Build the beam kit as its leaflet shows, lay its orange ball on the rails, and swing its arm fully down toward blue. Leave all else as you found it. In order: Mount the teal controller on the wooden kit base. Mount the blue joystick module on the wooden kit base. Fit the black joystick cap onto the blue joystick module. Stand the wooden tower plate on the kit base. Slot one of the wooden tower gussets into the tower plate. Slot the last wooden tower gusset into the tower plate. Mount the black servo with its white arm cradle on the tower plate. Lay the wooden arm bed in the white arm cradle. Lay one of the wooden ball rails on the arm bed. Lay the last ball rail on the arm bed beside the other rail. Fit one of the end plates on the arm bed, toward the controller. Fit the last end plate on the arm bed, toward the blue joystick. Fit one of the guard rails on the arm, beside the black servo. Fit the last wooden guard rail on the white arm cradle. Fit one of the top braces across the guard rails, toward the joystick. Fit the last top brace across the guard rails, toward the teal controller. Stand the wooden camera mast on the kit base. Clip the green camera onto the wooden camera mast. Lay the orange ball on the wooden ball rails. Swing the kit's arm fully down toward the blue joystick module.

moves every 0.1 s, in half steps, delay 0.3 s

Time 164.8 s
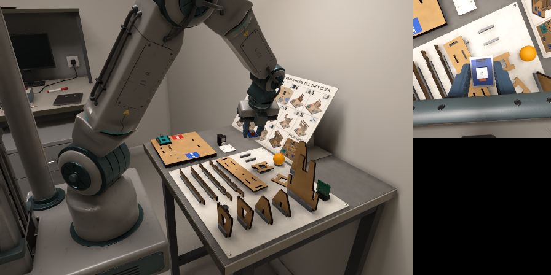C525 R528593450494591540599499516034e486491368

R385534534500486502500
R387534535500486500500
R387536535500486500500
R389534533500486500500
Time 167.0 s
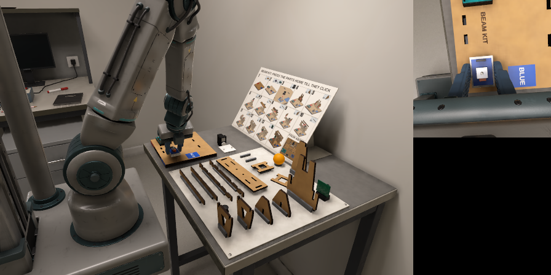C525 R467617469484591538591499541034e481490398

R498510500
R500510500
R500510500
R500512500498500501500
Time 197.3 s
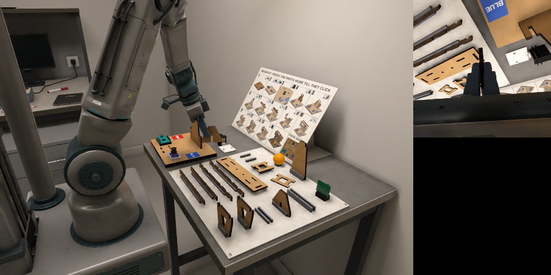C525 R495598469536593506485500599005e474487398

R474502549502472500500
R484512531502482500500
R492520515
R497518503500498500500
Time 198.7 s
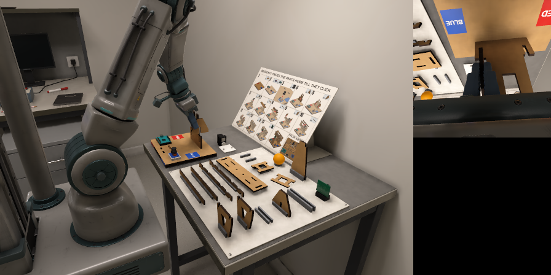C525 R487601485533593515459500591005e478492407

R500512500
R500512500
R500512500
R498512500
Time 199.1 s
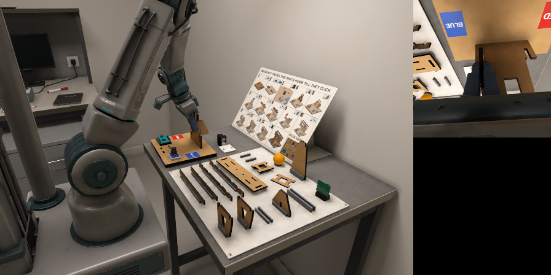C525 R487603484532593515459500591005e479493408

R498512500
R500510500
R500510500
R500512498
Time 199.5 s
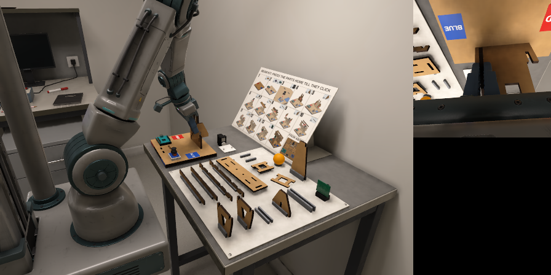C525 R487605484532593515459499591005e480494409

R500512498
R500512500
R500510500
R500512500
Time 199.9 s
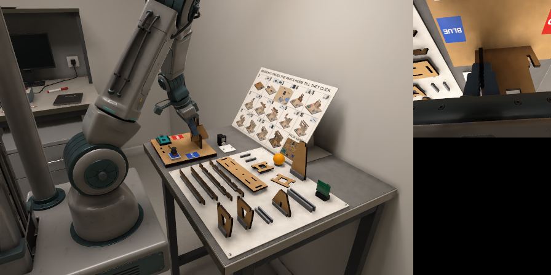C525 R487607484532593515459500591005e481495410

R500510500
R500512500
R500510500
R500512500
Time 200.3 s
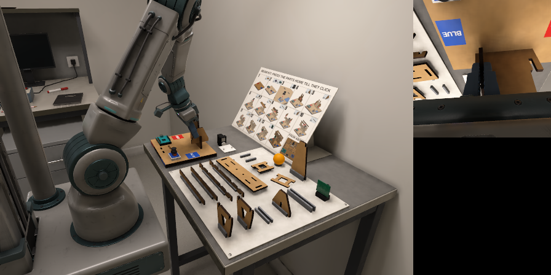C525 R487610484532593515459500591005e481496412

R500510500
R500512500
R500512500
R500512500
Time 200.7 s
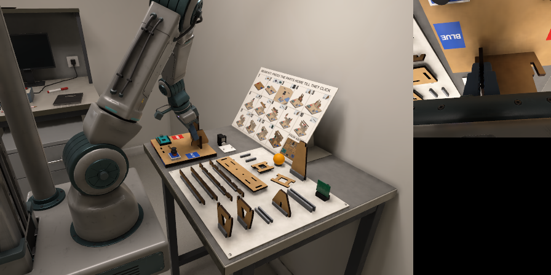C525 R487612484532593515459499591005e482497413

R500510500
R500510500e509508506
R500510500e509508506
Re505504503
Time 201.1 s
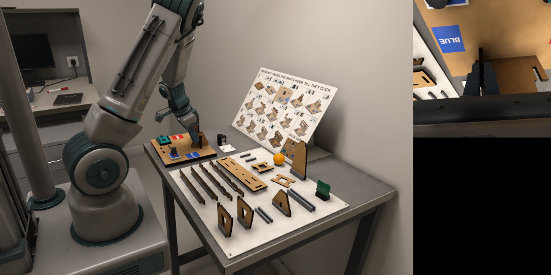C525 R487614484532593515459499591005e483498415

R500500500
hold
hold
R500500500500500500513
hold
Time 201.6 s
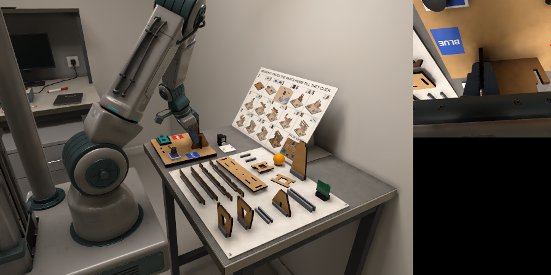C525 R487615484532593515459500591005e484499415

hold
hold
R500496498
R500484498
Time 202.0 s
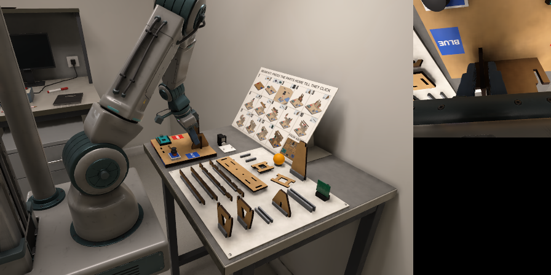C525 R487615484532593515459500591018e484499415

R500466500
R498440500
R494420499500502500500
R487410493500516500500
R485412484498530500500
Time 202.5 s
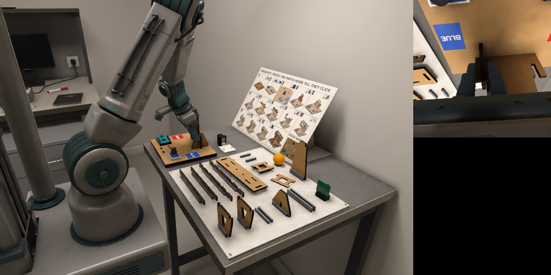C525 R487609484532593515459500591018e481496411

R501432459498538500500
R526458432500540500500
R547486415500542500500
R555502415500542500500
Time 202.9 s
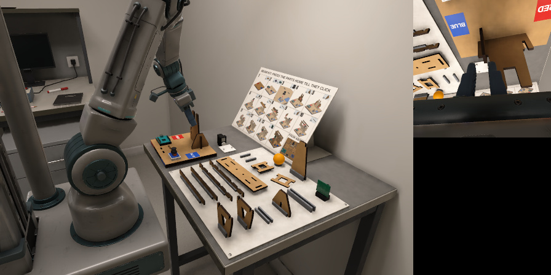C525 R485592481535593509475500597018e472488403

R557512417498542500500
R557514415498542500500e493494470
R555514415500542500500e496496472
R555516415500542500500
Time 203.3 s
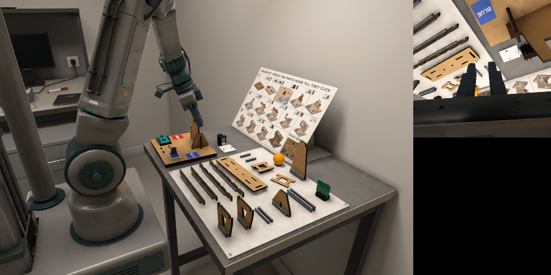C525 R495591464536593499503500600018e467484395

R557514417500540500500
R557514417498540500500
R555514416498542500500
R553516416500542500500
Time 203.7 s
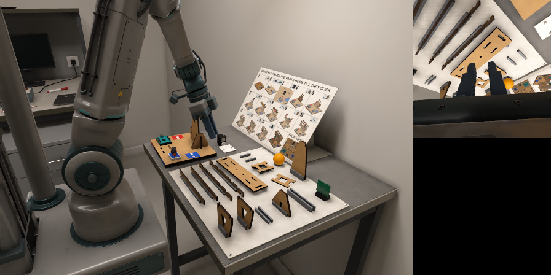C525 R506594447534593489532499595018e466483389

R555516416500542500500
R557514417500542500500
R558514421500540500500
R559516424500540500500
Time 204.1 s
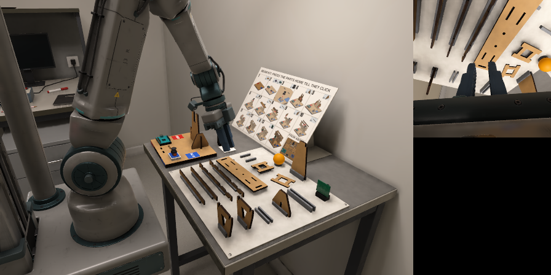C525 R517598430529594480558500582018e468483386

R563516425498542500500
R566514429498540500500
R566514440498534500500
R563512451500526498500
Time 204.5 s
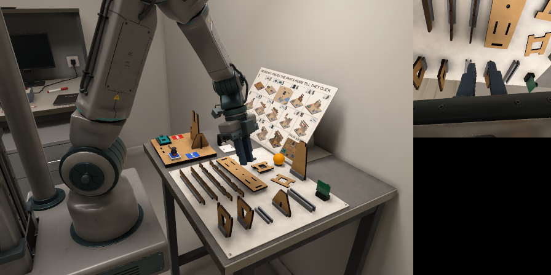C525 R530601414522594473579500562018e475485383

R558512462500516498500e541520483
R548512470
R531518483
R514520493
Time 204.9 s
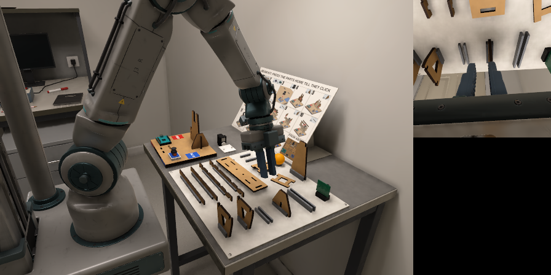C525 R542603404516594469589500545018e483489380

R504514501
R500506500
hold
hold
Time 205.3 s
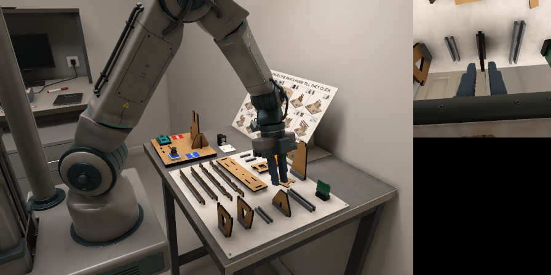C525 R547607402516593468589500545018e488491379

hold
R500510500
R500522500
R500534500
R500540500
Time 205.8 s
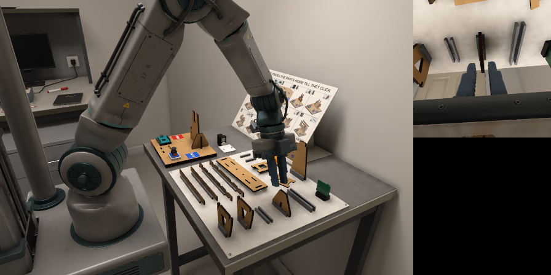C525 R546607402517593469589499545018e488492379

R498538500
R500532500
R500524500
R500516502
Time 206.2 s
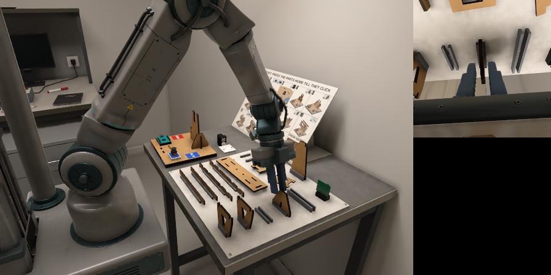C525 R547615402517593469589499545018e493495381

R500508500
hold
hold
R500500500
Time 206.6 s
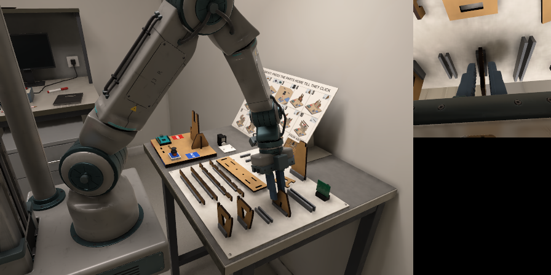C525 R547618402517593469589499545018e495496382

hold
R500500500500500500482
hold
hold
hold
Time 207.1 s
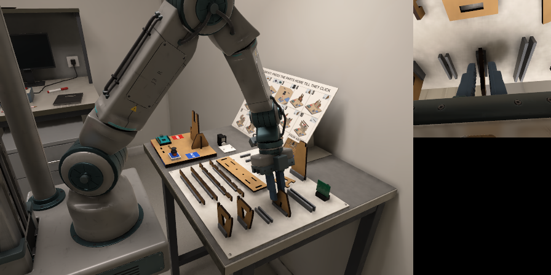C525 R547618402517593468589499545005e495496382

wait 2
R500490500
R500474500500498500500
R490460514500494500500
R474454539500486500500
